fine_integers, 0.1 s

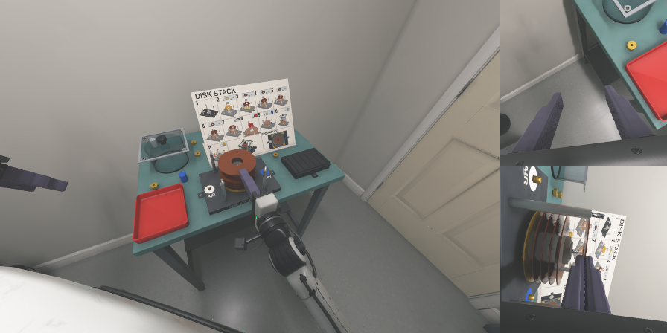R 489 130 980, 80 61 0, 0 0 100, 1. L 270 573 1046, 40 11 -91, 26 -97 0, 65. Base. Head 15 45. Camera 149 21 1368, 69 18 -71, 25 -97 0
48885,12973,97957,8290,16728,16680,104,26959,57319,104633,-29865,-3958,-6568,6468,0,0,0,2545,7833

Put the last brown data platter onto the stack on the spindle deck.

48888,12957,96897,8292,16723,16682,9,26970,57294,104611,-29865,-3957,-6571,6468,0,0,0,2539,7833
